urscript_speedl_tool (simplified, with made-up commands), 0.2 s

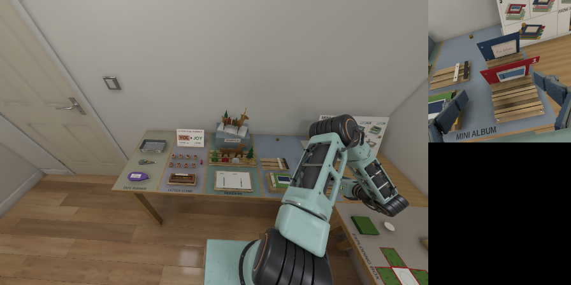R 603 672 411, 3 65 76, 100 0 -4, 138. Base. Camera 781, 0 71 71, 100 0 0

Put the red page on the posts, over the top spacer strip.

speedl(in_tool([0.000, 0.070, 0.003, 0.01, 0.05, -0.02]), a=5)
rq_move(0)
set_base([0.000, 0.000, 0.00])
